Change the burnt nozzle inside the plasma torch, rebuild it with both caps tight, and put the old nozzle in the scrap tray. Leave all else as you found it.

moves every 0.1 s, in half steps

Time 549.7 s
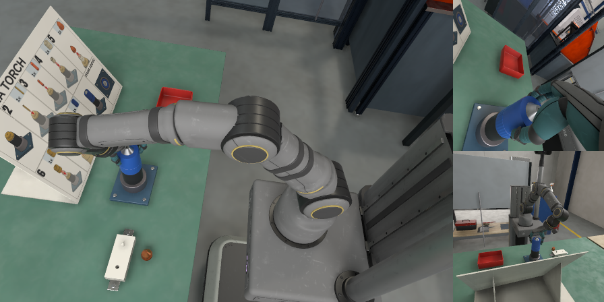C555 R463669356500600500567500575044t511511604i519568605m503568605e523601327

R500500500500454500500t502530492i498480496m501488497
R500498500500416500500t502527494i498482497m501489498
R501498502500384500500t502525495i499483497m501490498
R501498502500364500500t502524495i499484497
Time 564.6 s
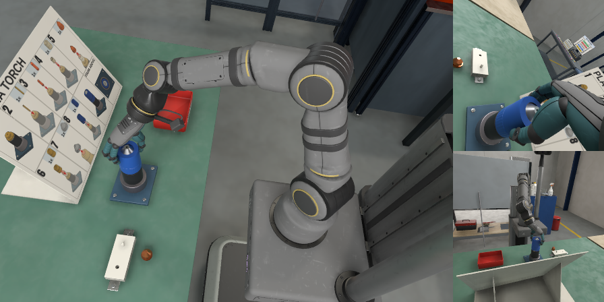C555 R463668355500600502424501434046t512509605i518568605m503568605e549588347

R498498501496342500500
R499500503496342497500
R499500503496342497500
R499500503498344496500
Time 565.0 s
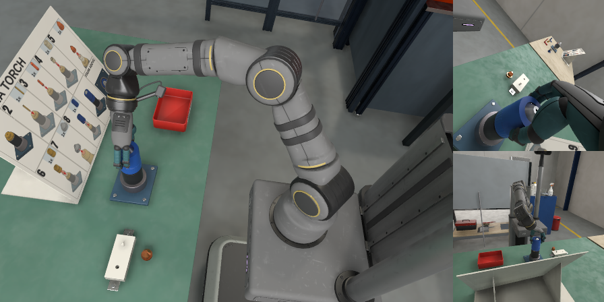C555 R463668355499600501504501400046t513509605i518568605m503567605e535601359

R499500503499358498500
R499500503499382498500t500515498i500489499m500495499
R499500503499440498500t500505500i500496500m500498500
R499500503501504497500t500499500i500501500m500501500
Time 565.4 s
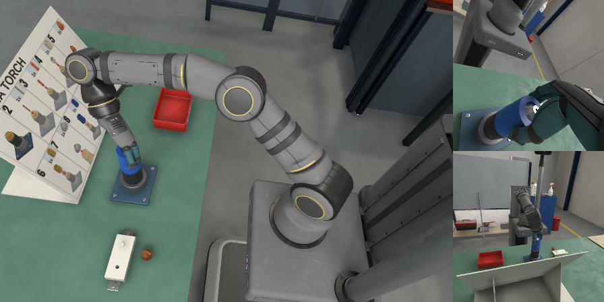C555 R463668355499600500558501419047t514509605i518569606m503568605e522613358

R501500502501570497500t499498500m500501500
R501500502499616498500t499498500i500501500m500502500
R501498502497644499500t500498500i500502500m500502500
R501496502497656499500t500495500i499505500m500506500
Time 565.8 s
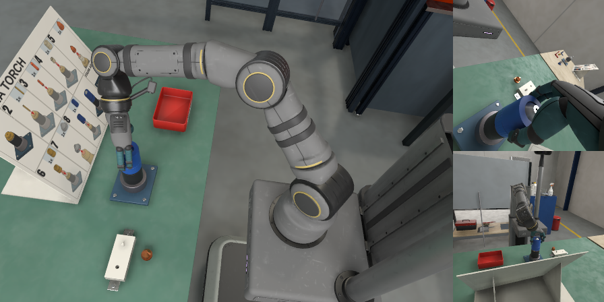C555 R463668355499600501502501400052t513506605i518571606m503570605e531605360

R501496502497660499500i500505500m500506500
R501498502498662501500t500497500i500504500
R502498504498662501500
R502498504498658501500
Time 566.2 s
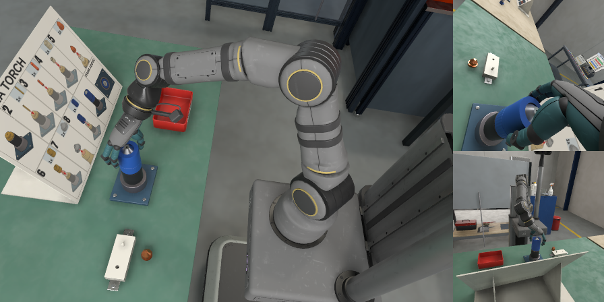C555 R463668355501600502423502436060t513503605i518576606m503576605e546590351

R502498504496640502500
R500498504497620504500
R499498503499606503500
R498498501499594503500
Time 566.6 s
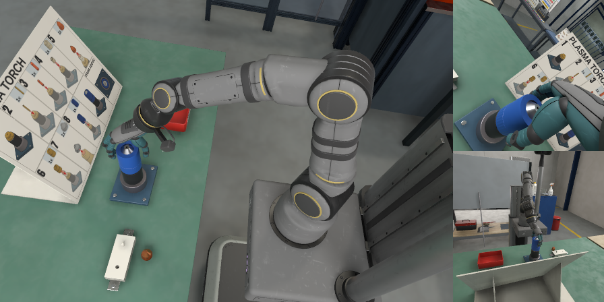C555 R464668356502600501400502499060t513503605i518576606m503576605e555585338

R497496499499586503500
R497496499499580503500e502496465
R497498499499576503500
R496498500501582502500
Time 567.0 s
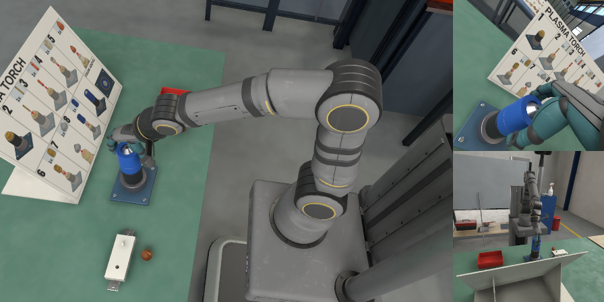C555 R464668355501600499409501542060t513503605i518576606m503576605e556584332

R496498502503598501500
R496496505503612501500
R496496506504628503500
R496496506504642503500
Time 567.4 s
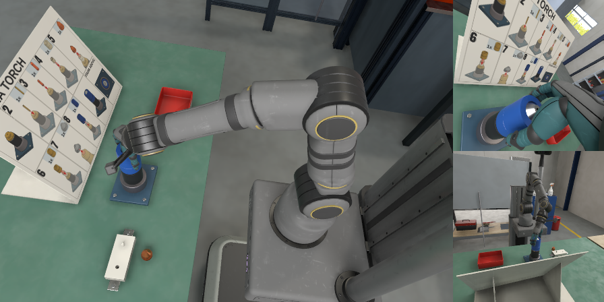C555 R463668355500600499451501587060t513503605i518576606m503576605e550585329

R497498504503652501500
R500500500502658499500
R502502499501660497500
R501502497501658497500t500501500i500499500m500498500
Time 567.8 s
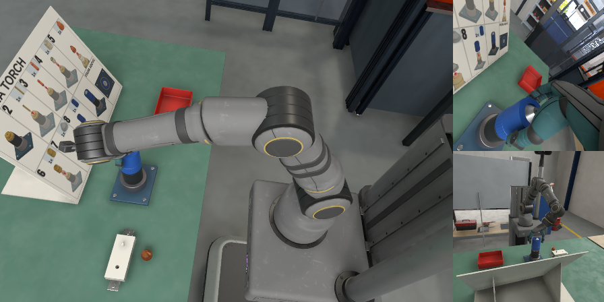C555 R463667356499600500536500593060t513503605i518576606m503576605e533593326

R501502497499636498500t500504500i500496500m500495500
R501502497499606498500
R504502498498566496500t500504500i500496500m500495500
R502502499499534498500t500504500i500496500m500495500
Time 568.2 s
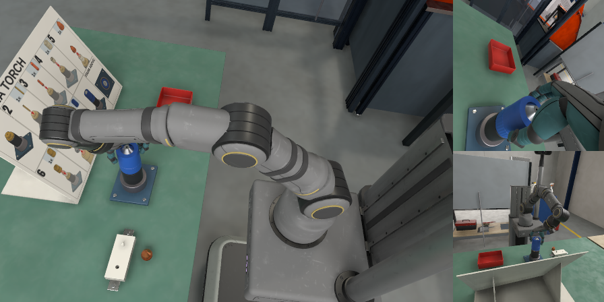C555 R463668355500600501581499559052t513507605i518571606m503570606e520604327

Rt500504500i500496500m500495500
R500500500t500504500i500495500m500498500
Rt500501500i500499500
Rt500509499i500495499m500497499
R500500500497490499500t501516498i499490499m500494498
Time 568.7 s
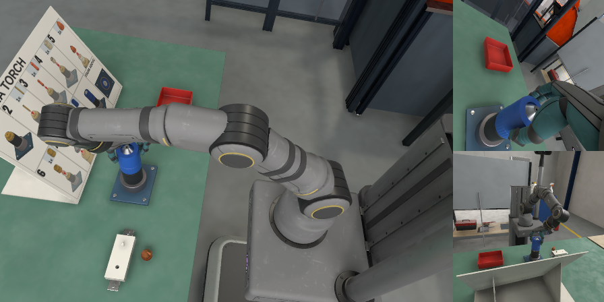C555 R463668355500600501583500556047t513509605i518569605m503569605e519605327

R500500500497462499500t501519497i499488498m500493498
R501498502500428500500t501520497i499486498m500491498
R501498502500390500500
R501498502500364500500
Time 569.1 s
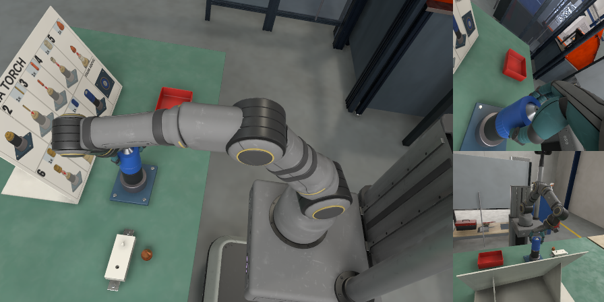C555 R463668356500600500553500585045t513510604i517568605m503567605e525600325

R500498500500348500500
R500498500500344500500
R500498500500342500500
R500498500500348500500
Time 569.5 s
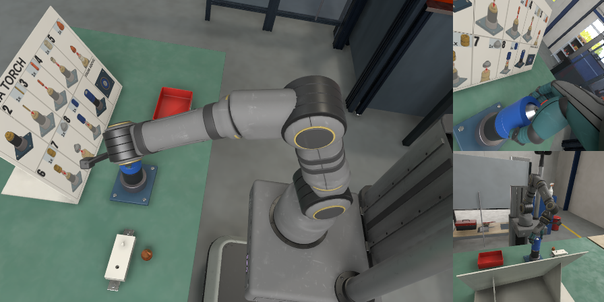C555 R463668356500600500468500595045t513510605i517568605m503567605e543588327

R500498500500364500500
R502500499500382500500
R502500499500396500500
R500500500498408501500
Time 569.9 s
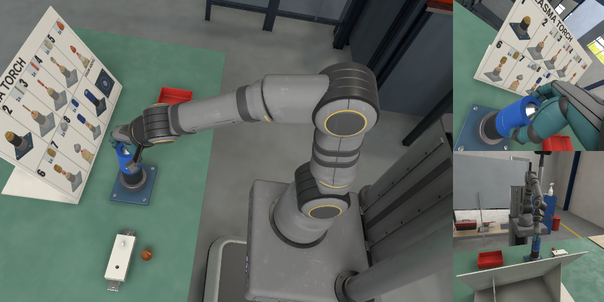C555 R464668355501600500415501553045t514511605i517569605m503568605e554584331

R501500502499418503500
R499500503499424503500t499518497m501491499
R499500503500426500500e498502530
R499500503500416500500
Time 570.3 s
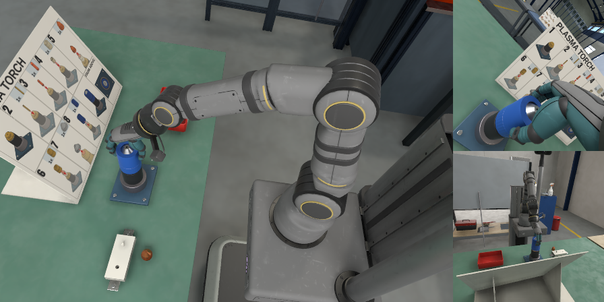C555 R464668355501600502401501512045t513511605i517569605m503568605e556584333

R498498501497404499500e481512559
R498498501496390500500
R498498501494372501500
R498498501494356501500
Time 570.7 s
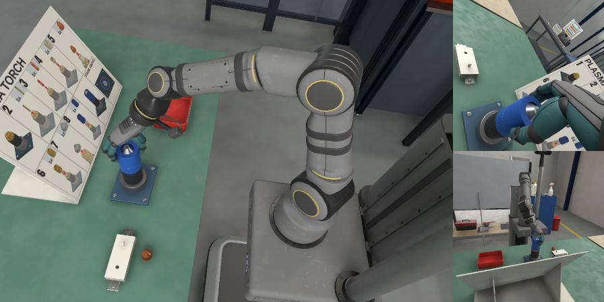C555 R464668355501600502413502451045t513510604i517569605m503568605e552586343

R498498501494346501500
R498498501496344500500
R499498503497342499500
R499498503499342498500
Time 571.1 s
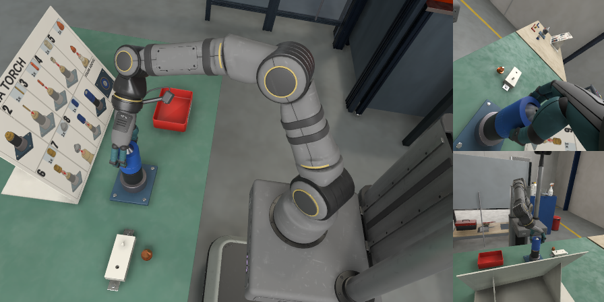C555 R463668355499600501484501401045t513509604i517568605m503567605e539597358

R499500503499342498500
R499500503498348496500
R499500503500366496500
R501498502500392496500
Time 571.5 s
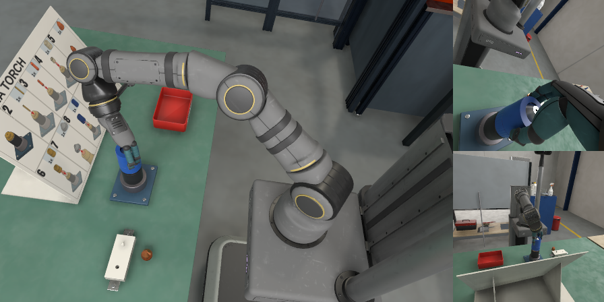C555 R463667355499600500562501422045t512510604i518568605m503567605e522613359

R500494500501432497500
R500492500
hold
hold
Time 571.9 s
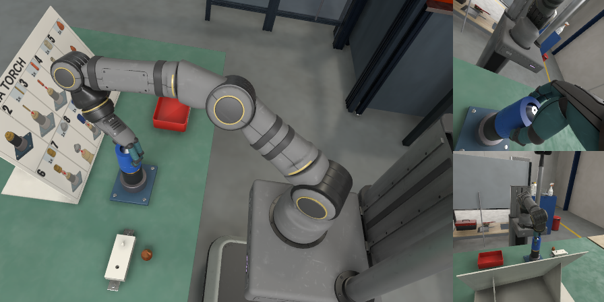C555 R463667355500600500578500437045t512509604i518568605m503567605e518617356

hold
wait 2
R500486500500512500500
R500472500500526500500t501520497i500488499
R501448502500548500500
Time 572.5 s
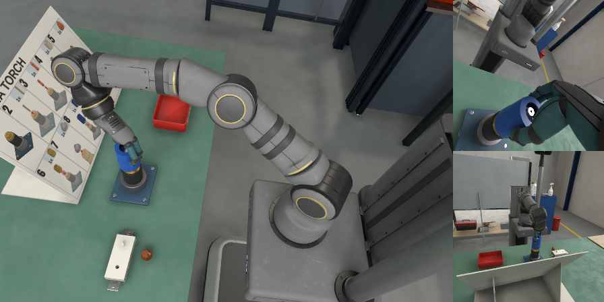C555 R463664355500600501572500431045t512509604i518568605m503567605e518616356

R501430502500566500500
R501416502500578500500
R500410500498584501500
R498414501498584501500
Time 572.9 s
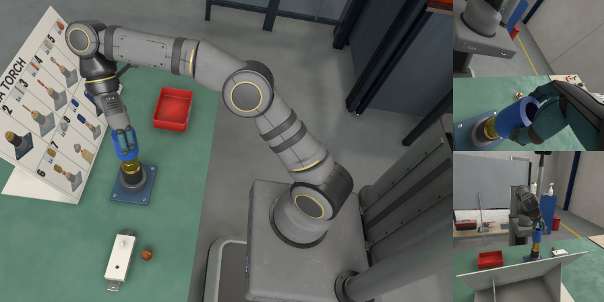C555 R463651355500600501536501407045t512509604i518568605m503567605e525609358

R493426504498578501500
R475456513500566500500
R461486529500556500500
R465510558500550500500
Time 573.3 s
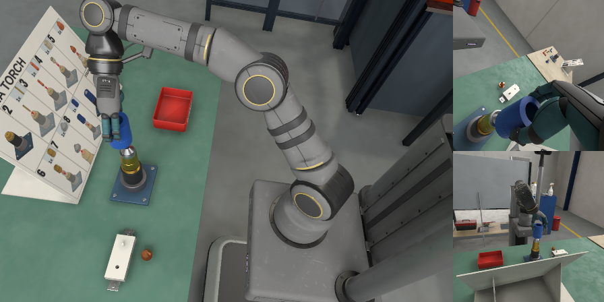C555 R459644358500600501499501400045t512510604i518568605m503567605e530604358

R479528587498550501500
R497554605498556501500
R509582610501564502500t502520497
R520612596501568502500
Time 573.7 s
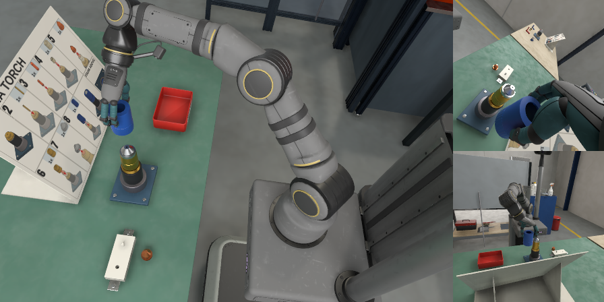C555 R458654374500600500467500406045t512509604i518568605m503567605e532606364

R526632577500570500500
R528640560500566500500
R526638552502562499500
R523616540503550501500
